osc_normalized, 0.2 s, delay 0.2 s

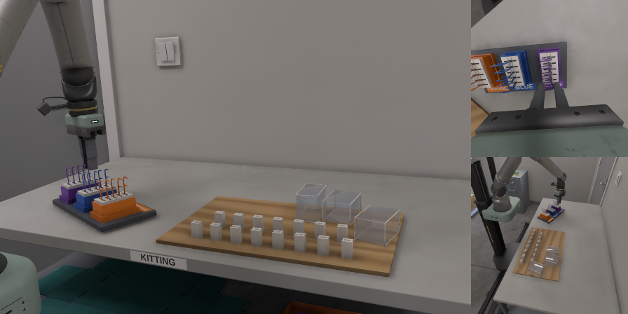R 518 146 94, -1 -2 -100, 41 91 -2, 19. Base. Camera -343 -639 359, 88 41 -23, 41 -91 -5

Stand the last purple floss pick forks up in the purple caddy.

[-0.001, 0.003, -0.005, 0.000, 0.000, 0.000, 0.70, 0.000, 0.000, 0.000]
